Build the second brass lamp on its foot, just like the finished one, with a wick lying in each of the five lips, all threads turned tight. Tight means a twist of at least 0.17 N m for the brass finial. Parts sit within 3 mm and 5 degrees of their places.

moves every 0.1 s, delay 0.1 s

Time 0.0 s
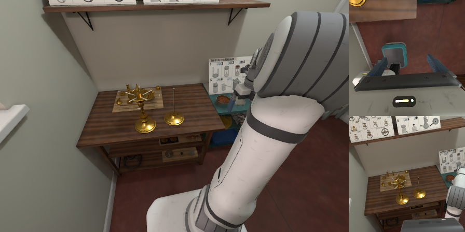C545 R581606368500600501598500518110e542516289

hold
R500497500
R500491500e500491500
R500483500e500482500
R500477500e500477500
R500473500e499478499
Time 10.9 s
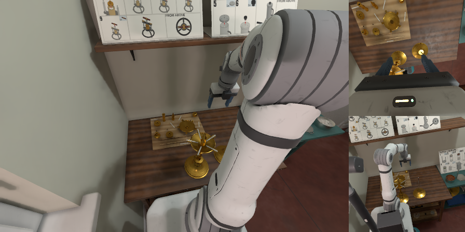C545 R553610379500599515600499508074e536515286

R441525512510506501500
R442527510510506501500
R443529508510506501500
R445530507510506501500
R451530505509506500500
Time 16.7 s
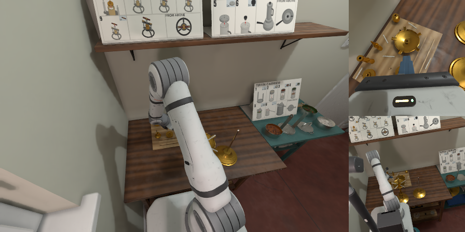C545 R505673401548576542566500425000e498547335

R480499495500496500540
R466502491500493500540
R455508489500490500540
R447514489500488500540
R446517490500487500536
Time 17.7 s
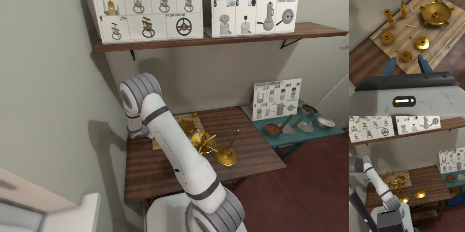C545 R470685395535576555584500446059e479557330

R499504501
hold
hold
R502507503
R503515506
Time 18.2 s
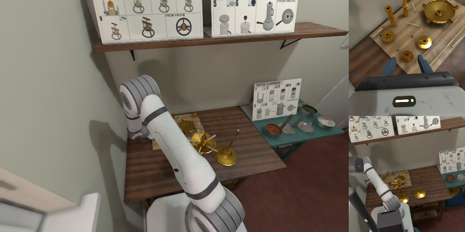C545 R469687395534576555585500447059e477559331

R504522509
R504523510
R505522509
R505518508
R504512505
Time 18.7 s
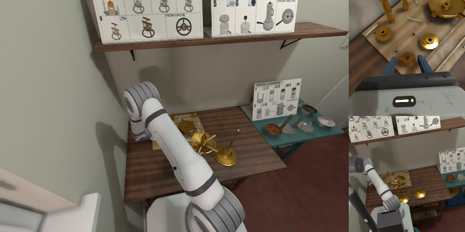C545 R472698400534576555585500447059e476568337

hold
R501501501
hold
R501501501499500500474
hold
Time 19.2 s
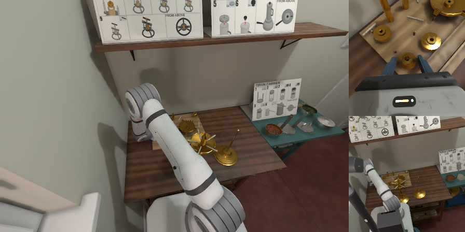C545 R472700401534576555585500447059e476570339

hold
hold
hold
hold
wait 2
R502493499500502500500
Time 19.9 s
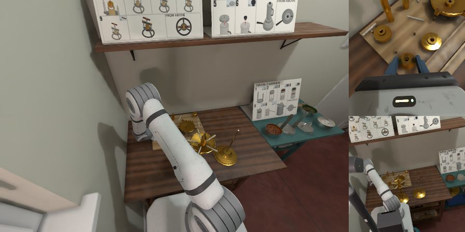C545 R472700401533577555585500448047e477570339

R506483500500504500500
R519472502500509500500
R533465502500515500500
R546462501500519499500
R553461499500521499500
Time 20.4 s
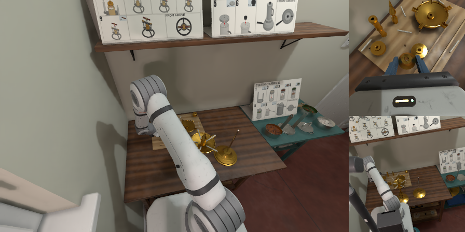C545 R482688402542577548575500434047e482562338

R557461496500523500500
R558462494500524500500
R558463491500525499500
R558463488500526499500
R558463486500526499500
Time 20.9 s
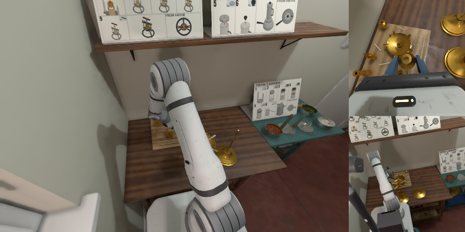C545 R510671400557577529546500411047e499548336

R558464484500526499500
R557465481500526499500
R555466479500527499500
R555466476500527499500
R554467474500526499500
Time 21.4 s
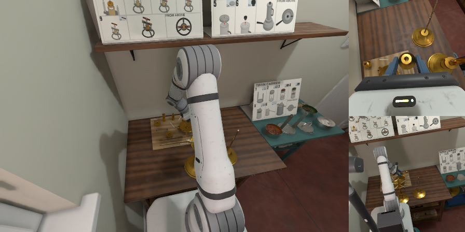C545 R543651389564577496494500400047e517538331

R554468472500526499500
R553469470500526499500
R552471467500525500500
R550473465500524500500
R546478464499522499500
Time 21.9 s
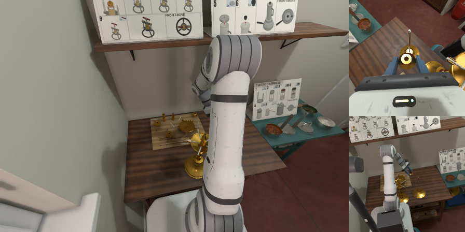C545 R571636374555577468450500413047e534530323

R540484466499520499500
R528495475500516499500
R516502485500511499500
R506504493499506499500
R502502498
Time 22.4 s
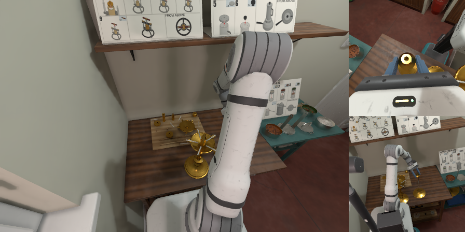C545 R586632361544577453427500431047e544527318

hold
R501499499
hold
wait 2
R503502501
R505506503
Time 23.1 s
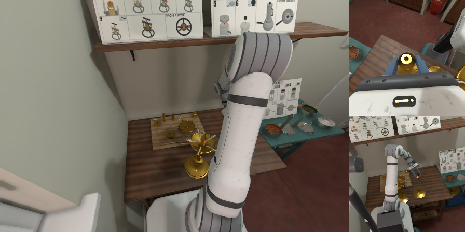C545 R586632360544576453427500432047e544528318

R504508502
R501507501
R500508500
R500513500
R500526500
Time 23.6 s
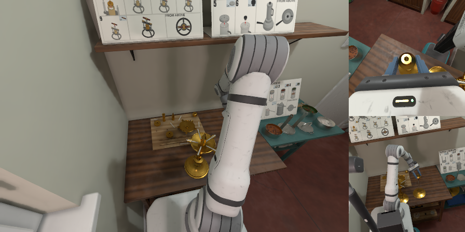C545 R588636361544576453427500432047e546530321

R500539500
R500548500
R500552500
R500553500
R500553500
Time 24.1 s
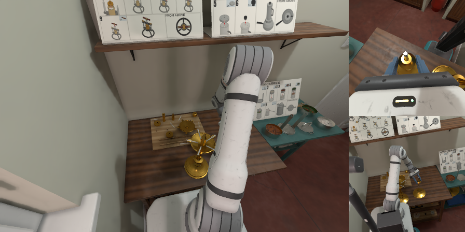C545 R588658361544576452427500432047e549539333

R500553500
R500551500
R500542500
R500530500
R500516500
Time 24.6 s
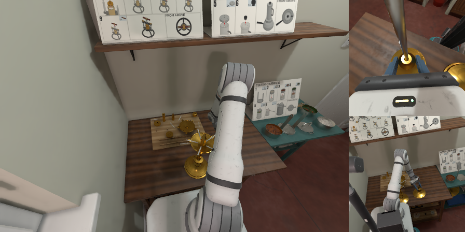C545 R588685361544576452427499432047e552557348

R500507500501500500513
hold
hold
hold
hold
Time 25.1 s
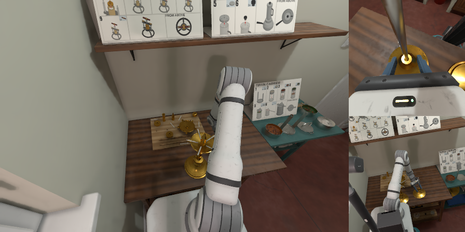C545 R588690361544577453427500432059e553560351

hold
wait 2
R494494507
R487488514
R482484519500498500500
R479484520499495500500
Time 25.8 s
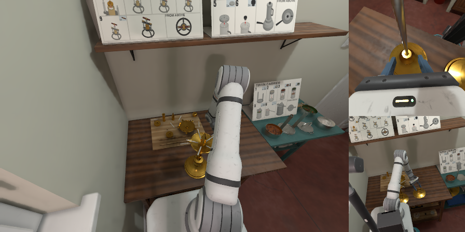C545 R585687364544577453427500432060e551559350

R471486522500487500500
R462490524500479500508
R453493525500473500500
R448496527500469500500
R444497528500466500500
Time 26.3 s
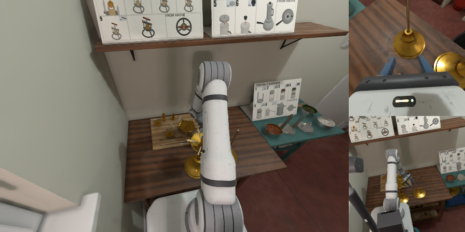C545 R565681378557576471454500411068e534555349

R443498528500465500500
R442498528500464501500
R442499527500464501500
R441500527500463501500
R440501528500463500500
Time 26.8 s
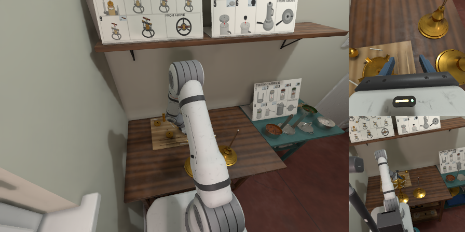C545 R534680393563576512518500402068e511553345

R439501528500463500500
R438502527500463501500
R438502527500463501500
R437503527501464501500
R437505527501464501500
